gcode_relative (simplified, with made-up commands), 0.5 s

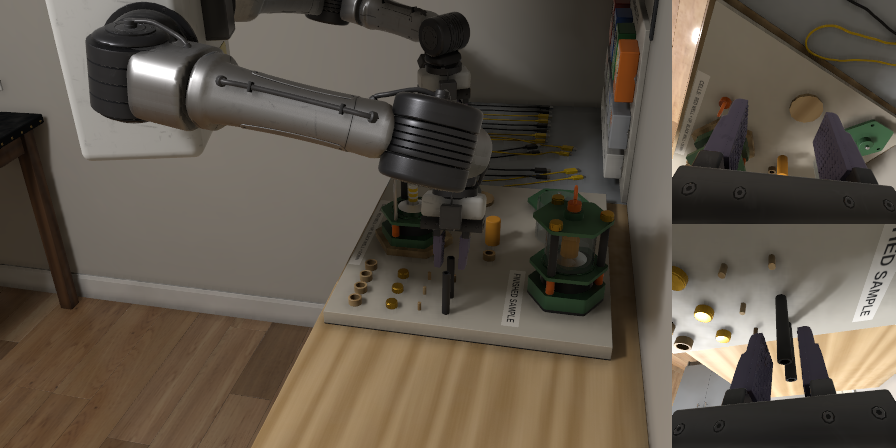R 446 -100 97, -7 -29 -95, 98 -22 0, 26. L 467 300 174, 0 0 -100, 99 12 0, 61. Base. Camera 339 -1117 728, -6 87 -48, 100 4 -6

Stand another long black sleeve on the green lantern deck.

T1 G91 G1 X-0.1 Y0.1 Z-0.4 A0.0 B0.0 C0.0 S7.2
